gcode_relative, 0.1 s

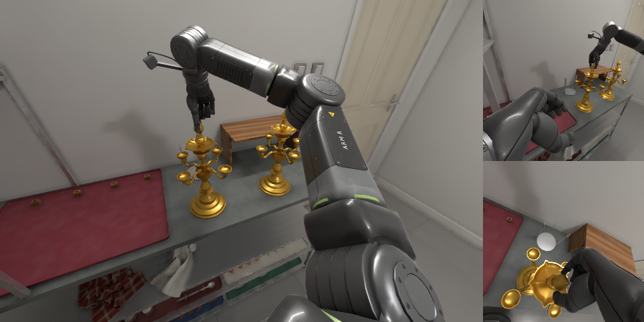R 525 -363 355, -20 17 -96, 73 -63 -26, 20, tips 14 23 124, 15 72 126, 7 43 73, -9 40 65, -21 39 59. L 438 124 365, -30 -63 -71, -78 59 -20, 40, tips 15 -20 124, 21 -74 125, 4 -74 125, -12 -75 122, -27 -77 109. Base. Head -47 33. Camera 63 -65 585, 56 -61 -56, -73 -68 2

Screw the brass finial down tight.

T1 G91 G1 X0.4 Y0.4 Z-0.2 A0.1 B0.0 C11.7 S20.6
T2 G91 G1 X0.0 Y0.0 Z0.0 A0.0 B0.0 C0.0 S39.6
